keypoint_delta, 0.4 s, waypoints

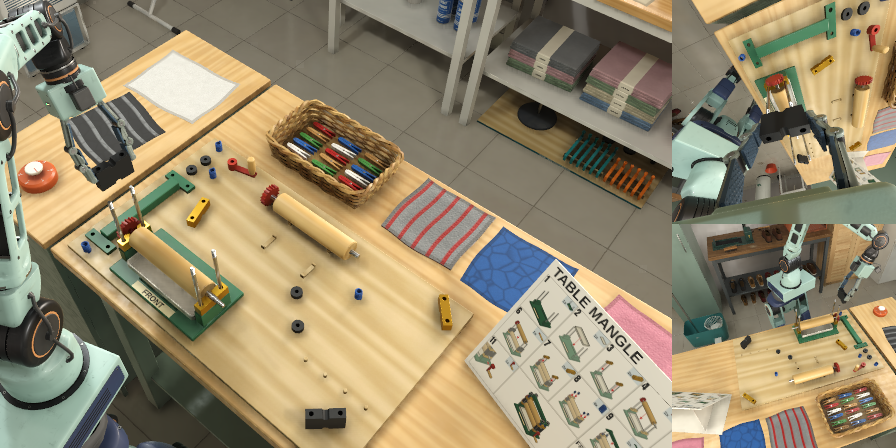R -411 962 891, 27 93 -26, 70 0 72, 75. Base. Camera 1253, 3 79 61, 100 -3 0

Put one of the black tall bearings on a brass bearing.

R487509498512500508491500502 B500500500
